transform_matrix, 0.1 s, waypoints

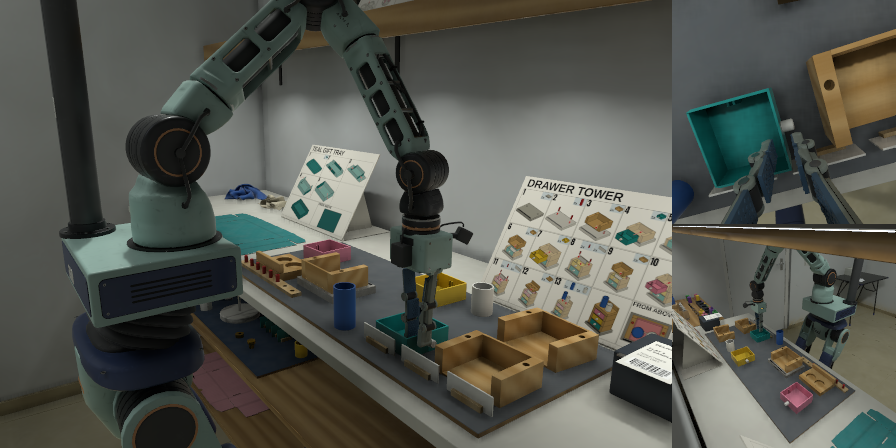R 379 -203 56, 0 0 -100, -3 -100 0, 22. Base. Camera -213 -849 466, 53 81 -24, 83 -55 -1
matrix: 1.000 -0.028 -0.001 0.379 -0.028 -1.000 0.001 -0.203 -0.001 -0.001 -1.000 0.056; gripper: 0.022
base: 0.000 0.000 0.000

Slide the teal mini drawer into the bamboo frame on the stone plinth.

matrix: 0.999 -0.032 -0.002 0.379 -0.032 -0.999 -0.001 -0.204 -0.002 0.001 -1.000 0.042
